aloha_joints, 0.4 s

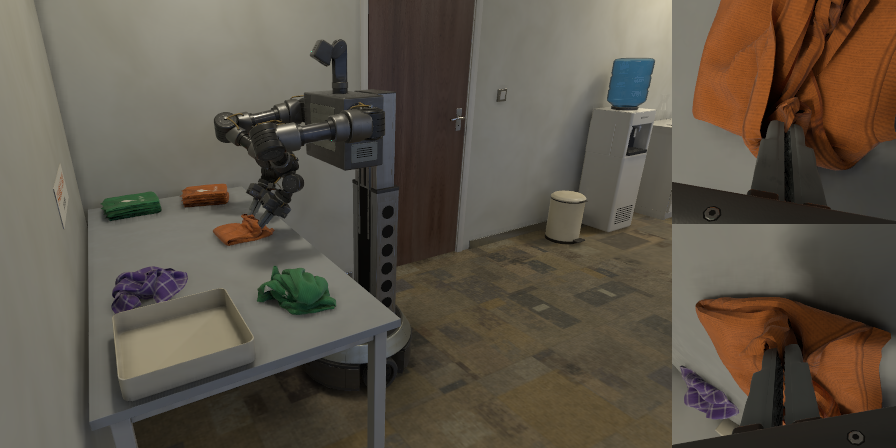R joints 85 8 -125 130 -72 -66 123, 435 -82 833, 60 25 -76, -80 7 -60, 4. L joints 88 -1 -128 126 -73 -62 132, 438 48 833, 60 -24 -76, -80 -9 -60, 3. Torso joints 728. Base. Camera 933 1635 1454, -43 -83 -36, -88 47 -2
[1.544, -0.024, -2.228, 2.205, -1.271, -1.077, 2.305, 0.02, 1.491, 0.137, -2.178, 2.271, -1.263, -1.148, 2.150, 0.04, 0.728, 0.000, 0.000, 0.000]

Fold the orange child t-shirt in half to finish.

[1.526, -0.036, -2.244, 2.190, -1.282, -1.100, 2.322, 0.05, 1.468, 0.122, -2.184, 2.256, -1.305, -1.172, 2.192, 0.00, 0.731, 0.000, 0.000, 0.000]
